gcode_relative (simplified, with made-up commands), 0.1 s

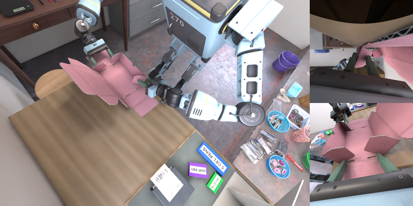R 473 -188 777, -1 88 -48, 100 1 0, 89. L 402 27 798, 7 -94 -34, 98 0 21, 29. Base. Camera 741 332 1448, -40 -23 -89, -71 69 15

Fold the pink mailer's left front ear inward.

T2 G91 G1 X-0.3 Y-0.8 Z0.2 A0.0 B0.0 C0.0 S0.0
